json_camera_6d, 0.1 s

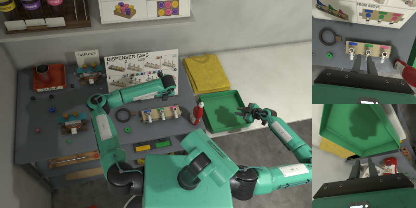R 519 45 1599, -56 -9 82, -44 87 -21, 23. L 29 -29 1500, -16 38 91, 97 -8 21, 17. Base. Camera 1453, 10 -52 -85
{"right": {"position": [0.519, 0.045, 1.599], "rotation": [0.697, 0.483, 0.530, -0.442, 0.872, -0.212], "gripper": 0.023}, "left": {"position": [0.029, -0.029, 1.500], "rotation": [-0.150, -0.922, 0.357, 0.975, -0.078, 0.209], "gripper": 0.017}, "base": [0.000, 0.000, 0.000]}

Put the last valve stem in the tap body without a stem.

{"right": {"position": [0.521, 0.054, 1.603], "rotation": [0.686, 0.500, 0.529, -0.455, 0.862, -0.225], "gripper": 0.023}, "left": {"position": [0.009, -0.051, 1.473], "rotation": [-0.038, -0.894, 0.446, 0.991, 0.026, 0.134], "gripper": 0.017}, "base": [0.000, 0.000, 0.000]}
